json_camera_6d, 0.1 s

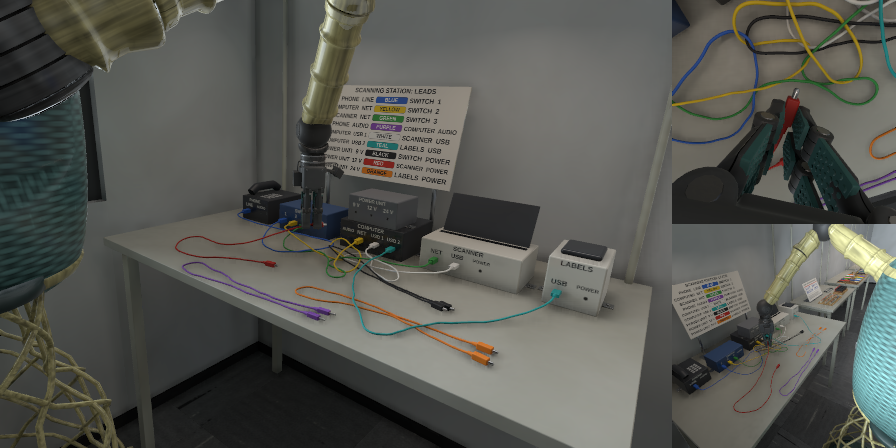R -64 -9 1119, -4 96 28, 17 29 -94, 11. Base. Camera 1188, 4 -96 -27
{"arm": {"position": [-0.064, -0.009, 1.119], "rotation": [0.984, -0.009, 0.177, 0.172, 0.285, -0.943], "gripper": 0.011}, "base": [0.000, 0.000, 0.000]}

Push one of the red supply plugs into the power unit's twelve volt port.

{"arm": {"position": [-0.011, -0.024, 1.121], "rotation": [0.883, -0.096, 0.460, 0.468, 0.262, -0.844], "gripper": 0.000}, "base": [0.000, 0.000, 0.000]}
